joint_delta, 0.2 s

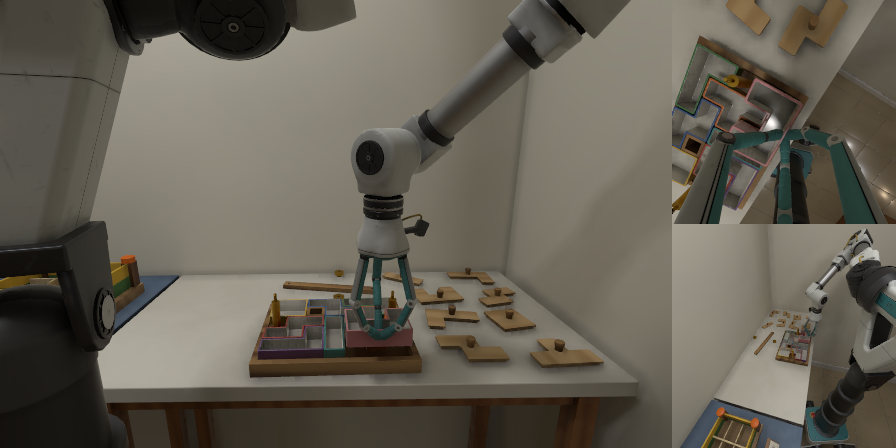R joints 57 118 -105 138 -118 49 46, 115 -412 73, 4 -1 -100, -95 30 -4, 0, tips 0 -7 198, 4 3 198, -3 3 199. Torso joints 501. Base. Camera -336 -196 382, 93 -29 -24, -30 -95 -1

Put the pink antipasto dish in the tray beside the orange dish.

R500493491495489494509549t500528487i466479479m535478478 B500500500
